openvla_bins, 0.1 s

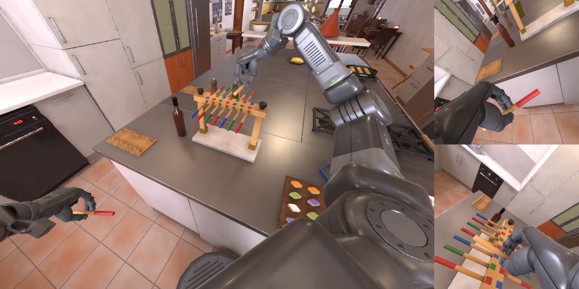R 102 -233 559, -5 69 72, -86 -40 33, 7, tips 15 35 124, 24 57 125, 6 58 125, -10 43 56, -22 42 51. L -404 208 446, 0 71 71, -4 71 -71, 7, tips 15 -36 124, 24 -58 125, 6 -58 125, -10 -43 55, -22 -42 51. Base. Head -28 45. Camera 604, 0 -71 -71

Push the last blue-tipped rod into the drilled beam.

141 115 139 129 126 129 0 128 128 128 128 128 128 128 128 128 128 128 128 128 128 128 128 128 128 128 128 128 0 128 128 128 128 128 128 128 128 128 128 128 128 128 128 128 128 128 128 128 128
